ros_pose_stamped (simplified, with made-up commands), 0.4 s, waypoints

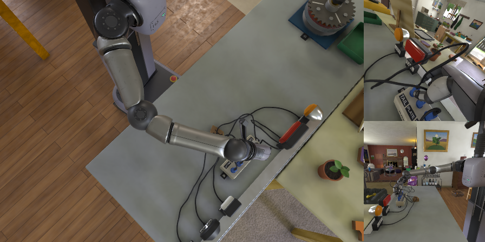R 654 -134 949, -10 40 -91, 97 25 0, 13, tips 13 21 104, 13 57 105, 5 37 62, -8 34 56. Base. Camera 525 -453 1937, -14 23 -96, 82 57 1
pose: {position: {x: 0.6541, y: -0.1338, z: 0.9495}, orientation: {x: -0.597, y: -0.775, z: -0.128, w: 0.166}}
gripper: {position: 0.0130}
thumb: {thumb_x: 0.0127, thumb_y: 0.0214, thumb_z: 0.1044}
index: {index_x: 0.0126, index_y: 0.0573, index_z: 0.1051}
middle: {middle_x: 0.0050, middle_y: 0.0367, middle_z: 0.0621}
ring: {ring_x: -0.0084, ring_y: 0.0337, ring_z: 0.0556}
base: {forward: 0.0000, left: 0.0000, turn_left: 0.000}

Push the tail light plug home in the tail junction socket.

pose: {position: {x: 0.6549, y: -0.1297, z: 0.9483}, orientation: {x: -0.597, y: -0.775, z: -0.128, w: 0.166}}
gripper: {position: 0.0115}
thumb: {thumb_x: 0.0128, thumb_y: 0.0242, thumb_z: 0.1044}
index: {index_x: 0.0125, index_y: 0.0553, index_z: 0.1051}
middle: {middle_x: 0.0049, middle_y: 0.0367, middle_z: 0.0622}
ring: {ring_x: -0.0083, ring_y: 0.0337, ring_z: 0.0551}
base: {forward: -0.0001, left: 0.0000, turn_left: 0.000}
